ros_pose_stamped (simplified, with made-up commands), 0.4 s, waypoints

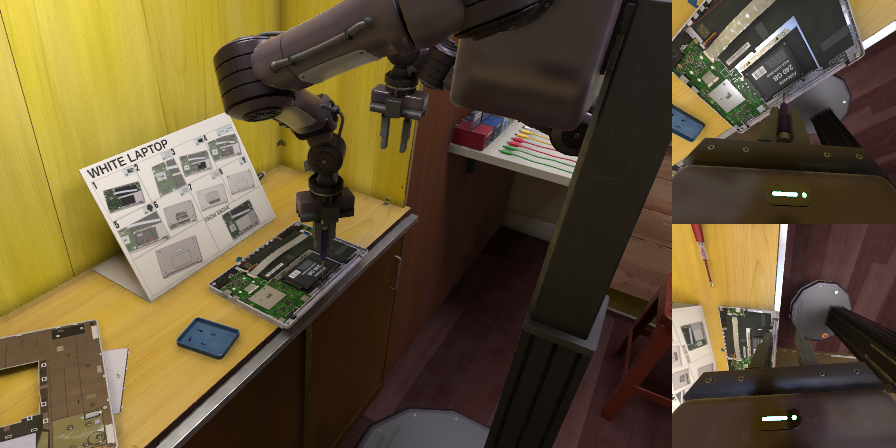R 322 -172 1047, 1 -1 -100, -99 -16 0, 32. L 369 28 877, -1 0 -100, -66 -75 0, 15. Base. Camera -99 800 1501, 42 -73 -54, -85 -52 5
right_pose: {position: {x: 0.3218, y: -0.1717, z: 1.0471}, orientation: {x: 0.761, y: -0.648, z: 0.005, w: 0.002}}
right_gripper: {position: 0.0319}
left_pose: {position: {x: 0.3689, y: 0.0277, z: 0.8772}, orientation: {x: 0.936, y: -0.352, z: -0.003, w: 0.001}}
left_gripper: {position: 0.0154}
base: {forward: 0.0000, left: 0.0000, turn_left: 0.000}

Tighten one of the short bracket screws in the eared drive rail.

right_pose: {position: {x: 0.3220, y: -0.1715, z: 1.0474}, orientation: {x: 0.761, y: -0.648, z: 0.005, w: 0.002}}
left_pose: {position: {x: 0.3699, y: 0.0283, z: 0.8746}, orientation: {x: 0.713, y: -0.702, z: -0.001, w: 0.002}}
left_gripper: {position: 0.0000}
base: {forward: -0.0001, left: 0.0001, turn_left: 0.000}
